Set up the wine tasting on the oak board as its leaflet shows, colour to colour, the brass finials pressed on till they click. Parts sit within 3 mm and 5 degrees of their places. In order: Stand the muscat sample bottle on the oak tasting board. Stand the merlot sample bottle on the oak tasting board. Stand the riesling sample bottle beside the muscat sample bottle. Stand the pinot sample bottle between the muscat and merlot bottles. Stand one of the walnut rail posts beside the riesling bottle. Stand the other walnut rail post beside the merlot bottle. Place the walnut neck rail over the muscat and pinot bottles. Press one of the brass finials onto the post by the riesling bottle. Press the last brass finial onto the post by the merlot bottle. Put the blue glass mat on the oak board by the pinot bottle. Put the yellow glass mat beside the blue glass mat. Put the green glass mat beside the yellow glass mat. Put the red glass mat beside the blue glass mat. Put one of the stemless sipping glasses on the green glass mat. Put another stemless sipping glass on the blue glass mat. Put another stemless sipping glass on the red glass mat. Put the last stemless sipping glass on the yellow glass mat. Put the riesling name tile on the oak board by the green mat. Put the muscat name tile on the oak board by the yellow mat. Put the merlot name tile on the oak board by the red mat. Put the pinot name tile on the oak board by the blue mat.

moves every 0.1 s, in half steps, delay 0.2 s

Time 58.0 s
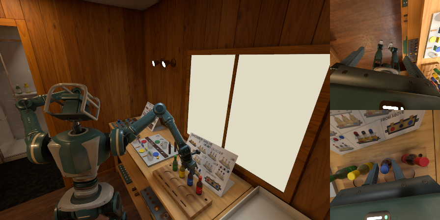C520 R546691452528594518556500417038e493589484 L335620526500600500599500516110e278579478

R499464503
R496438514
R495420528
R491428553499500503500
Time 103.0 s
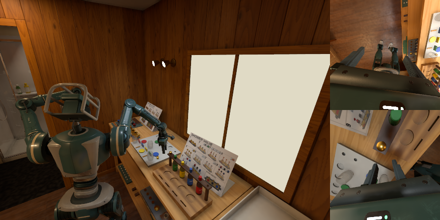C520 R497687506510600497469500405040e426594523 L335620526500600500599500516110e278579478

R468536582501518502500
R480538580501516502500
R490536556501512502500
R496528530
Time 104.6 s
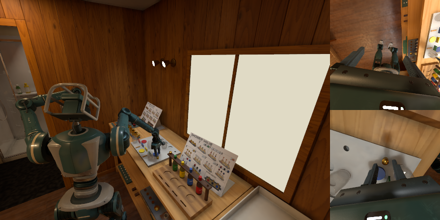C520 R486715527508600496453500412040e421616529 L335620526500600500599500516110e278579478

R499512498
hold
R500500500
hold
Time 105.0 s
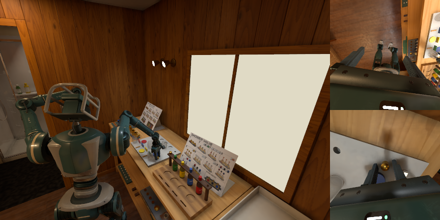C520 R486721527508600496453500412040e422619529 L335620526500600500599500516110e278579478

R500500500500500500460
hold
hold
hold
hold
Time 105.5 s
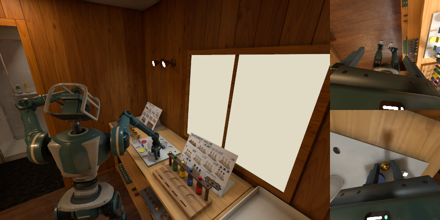C520 R486721527508600496453500412024e422619529 L335620526500600500599500516110e278579478

hold
R500498500
R500484500
R500466500
R500458500
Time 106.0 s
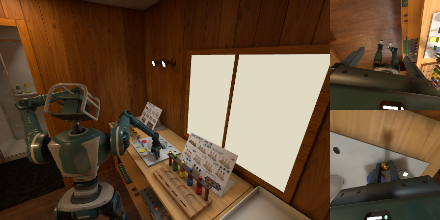C520 R486720527508600496453500412021e422618529 L335620526500600500599500516110e278579478

R500462500
R500478500
R500492500
hold
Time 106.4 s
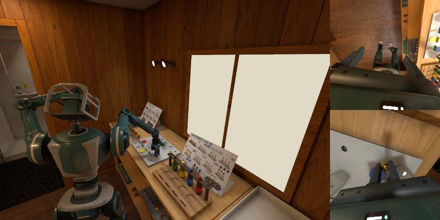C520 R486712527508600496453500412021e420613528 L335620526500600500599500516110e278579478

hold
R503486494
R506468483e502472495
R513458454500498500500e512462493
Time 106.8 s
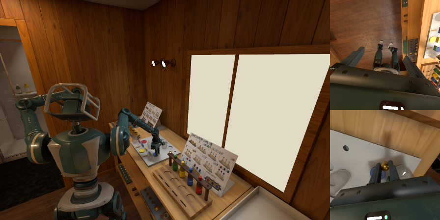C520 R486711527508600496453500412021e420612528 L335620526500600500599500516110e278579478

R523458423500494500500e524460494
R529466408500494500500e538466495
R531472403499494498500e550474495
R531476400499494498500
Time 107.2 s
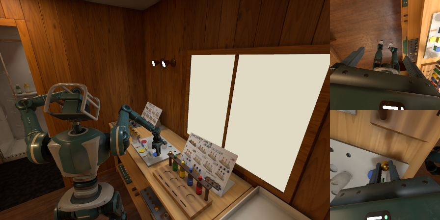C520 R490702512508600496456500410021e425604526 L335620526500600500599500516110e278579478

R531476400500494500500
R531476400498494501500
R531476400497494499500
R535476403499494498500
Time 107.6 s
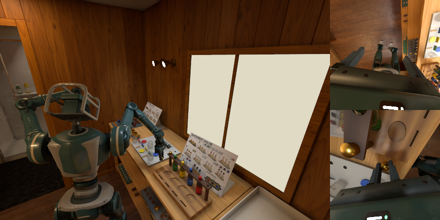C520 R497697490508600496460500408021e439600525 L335620526500600500599500516110e278579478

R541476404500492500500e592490476
R547476408500492500500
R555476410499494498500
R562474415497494499500
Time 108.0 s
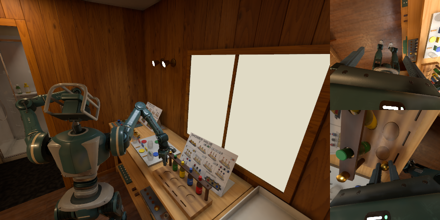C520 R505691469508600497465500406021e458598520 L335620526500600500599499516110e278579478

R569474423498494501500
R575476429500494500500
R579476433499494498500
R582476438499494498500
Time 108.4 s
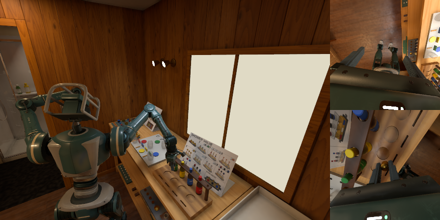C520 R520686452508600497469499405021e477601511 L335620526501600500599499516110e278579478

R587476442500492500500
R588478444500492500500
R588478444499494498500
R588476444501494497500
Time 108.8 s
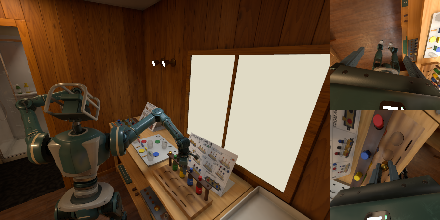C520 R538681438507600497474499403021e492606499 L335620526501600500599499516110e278579478

R588476444501494497500
R588480444499494498500
R584488449499496498500
R561502461502496499500
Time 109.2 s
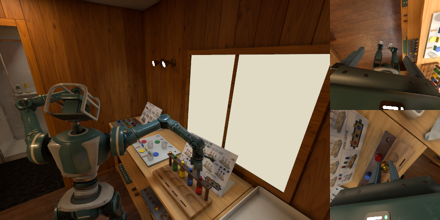C520 R557676426508600497479499402021e503613484 L335620526501600500599499516110e278579478

R537512480
R518508492
R506502499499500498500
hold
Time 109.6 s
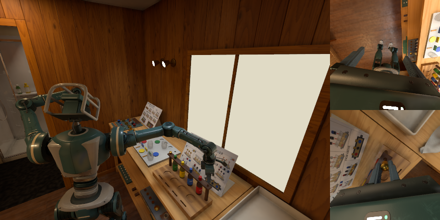C520 R566677420508600498481499402021e508619474 L335620526500600500599500516110e278579478

hold
R498506501
R498516501498500501500
R498522501
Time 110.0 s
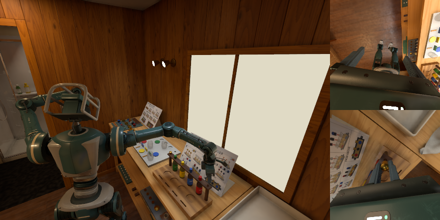C520 R566678420508600498481499402021e508619474 L335620526500600500599500516110e278579478

R498524501498500501500
R497522499
R498518501
R500514500
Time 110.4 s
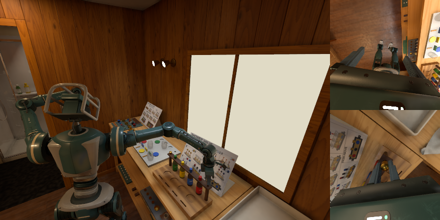C520 R566683420507600496481498402021e508619474 L335620526500600500599500516110e278579478

R500510500
R500506500
hold
hold
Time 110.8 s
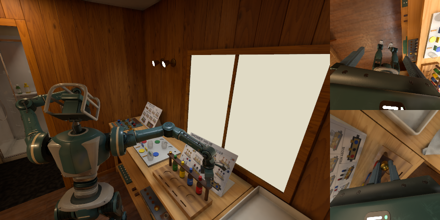C520 R566685420507600496481498402021e508620474 L335620526500600500599500516110e278579478

hold
R500510500
R500518500
R500520500
R500518500
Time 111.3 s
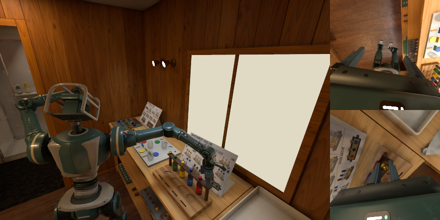C520 R566686420507600496481498402021e508620474 L335620526500600500599500516110e278579478

R500524500
R500528500
R500528500
R500528500
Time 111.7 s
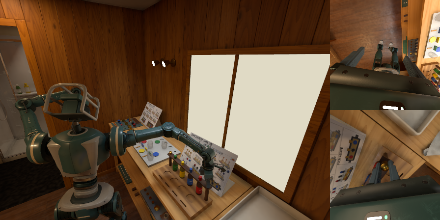C520 R566687420508600496481497402021e508620474 L334620526501600500599499516110e278579478

hold
R500522500
R500516500
R500508500
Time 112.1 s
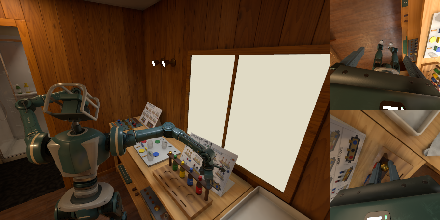C520 R566688420508600496481497402021e508620474 L334620526501600500599499516110e278579478

R500500500
R499494498
R499492498
R500490500
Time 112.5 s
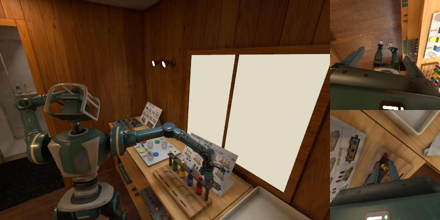C520 R566688420507600496481498402021e508620474 L335620526500600500599500516110e278579478

hold
hold
hold
hold
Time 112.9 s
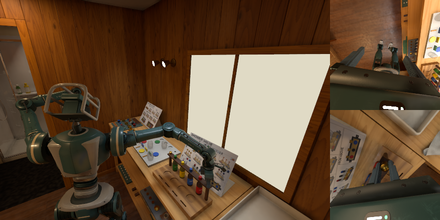C520 R566687420507600496481498402021e508620474 L335620526500600500599500516110e278579478

R498504501
R500508500
R500508500
R499506498
R499504498
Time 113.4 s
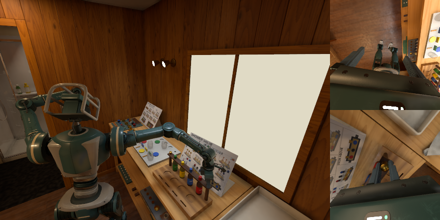C520 R566688420507600496481498402021e508620474 L335620526500600500599500516110e278579478

hold
R500504500
hold
R500504500498500501519
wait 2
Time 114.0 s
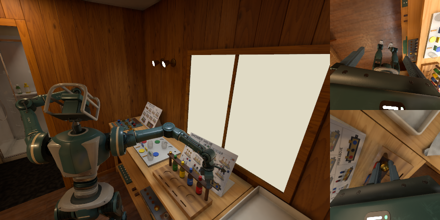C520 R566688420508600496481498402021e508620474 L335620526500600500599499516110e278579478

hold
hold
hold
hold
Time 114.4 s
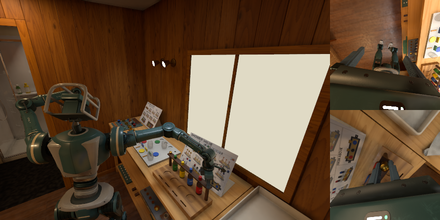C520 R566688420508600496481497402031e508620474 L335620526500600500599499516110e278579478

hold
R499502503
R497488504
R494468506
R476448523500496500500
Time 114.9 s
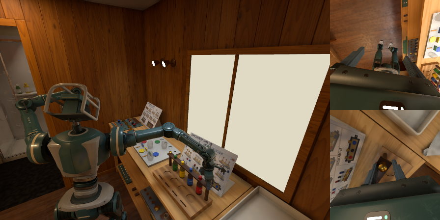C520 R566688420507600496481497402040e508620474 L335620526500600500599500516110e278579478

R455442546500490500500
R439458564500486500500e456444577
R428482572501486502500
R423496575500486504500
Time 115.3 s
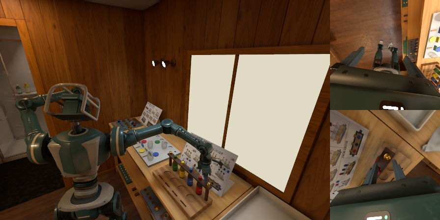C520 R559677427508600496485497401040e502611486 L335620526500600500599500516110e278579478

R421500576500484504500
R422500578499484503500
R422500578499484503500
R424502577499484503500
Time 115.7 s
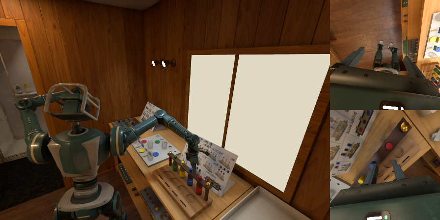C520 R543676443507600497497497400040e488603502 L335620526500600500599500516110e278579478

R424504577502486503500e419474552
R427504579502486503500e416476547
R428506581499484503500
R432510584499484503500
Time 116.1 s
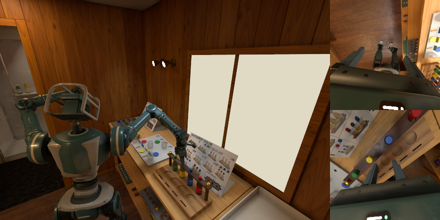C520 R526676460506600498508498400040e470598514 L335620526500600500599500516110e278579478

R436514586500484504500
R438516587502484503500
R441518588501484502500
R446522592501484502500
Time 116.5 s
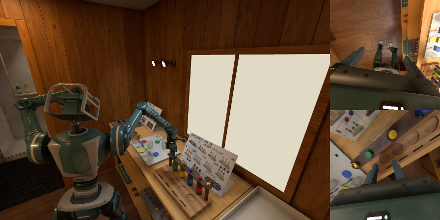C520 R512679479504600498520497402040e450598523 L335620526500600500599500516110e278579478

R449526593499486503500e421508510
R453526592499486503500e429510505
R455526592502484503500
R453528592502484503500
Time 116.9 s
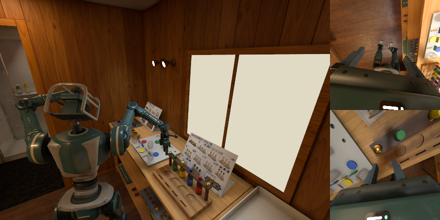C520 R501684499504600498531497405040e432600526 L335620526500600500599500516110e278579478

R453528592501484502500
R453528592501486502500
R455528592501486502500
R456532589501486502500e470522499
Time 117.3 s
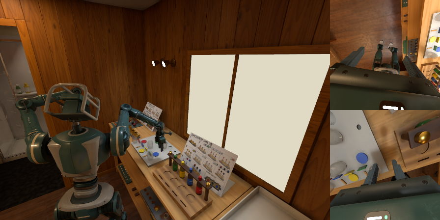C520 R491690519502600499542498409040e419606526 L335620526500600500599500516110e278579478

R459534582501486502500
R471534559501490502500
R483528535501494502500
R493516513
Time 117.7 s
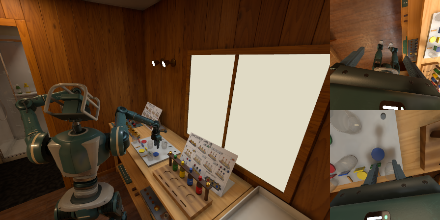C520 R482697538501600499551499414040e413611526 L335620526500600500599500516110e278579478

hold
R500500500
hold
R500502500500500500532
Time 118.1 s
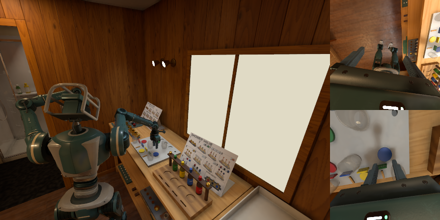C520 R481700541501600500552499415040e413613527 L335620526500600500599500516110e278579478

R501514502
R501528502
R501546502
R501560502
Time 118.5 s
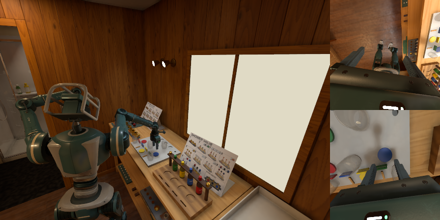C520 R481703541501600500552499415059e414615527 L335620526500600500599500516110e278579478

R500566500e511536508
R500562500e513534507
R500546500e509526504
R500528500e508514502
